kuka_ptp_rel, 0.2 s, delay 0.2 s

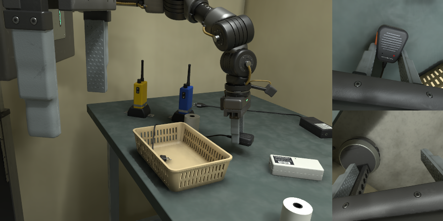R joints -16 127 18 115 -72 31 131, 396 -490 309, 0 0 -100, 0 -100 0, 110. L joints 92 -2 -118 58 -61 12 -48, 640 53 52, 11 -4 -99, -37 -93 -1, 38. Torso joints 768. Base. Camera 496 -737 387, -7 94 -33, 99 9 4

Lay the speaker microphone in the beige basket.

R: PTP_REL {A1 0.05, A2 0.03, A3 -0.04, A4 -0.16, A5 -0.06, A6 0.11, A7 -0.18}
L: PTP_REL {A1 5.06, A2 -0.23, A3 0.58, A4 5.61, A5 -0.70, A6 2.25, A7 2.05}
L: GRIP(28.2)
SET_torso({t1 -0.9})
